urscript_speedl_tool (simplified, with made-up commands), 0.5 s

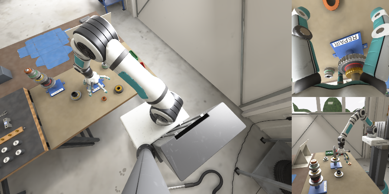R -399 773 431, -4 100 3, -77 -5 63, 158, tips 0 -104 138, 99 -32 138, 61 84 138, -61 84 138, -99 -32 138. Base. Camera 1644, 0 92 38, 100 0 0

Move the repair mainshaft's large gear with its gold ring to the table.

speedl(in_tool([0.001, 0.007, -0.018, 0.00, 0.00, 0.00]), a=5)
rq_move(0)
set_thumb([0.000, 0.033, 0.018])
set_index([-0.032, 0.009, 0.018])
set_middle([-0.020, -0.028, 0.017])
set_ring([0.005, -0.007, 0.006])
set_little([0.030, 0.011, 0.019])
set_base([0.000, 0.000, 0.000])
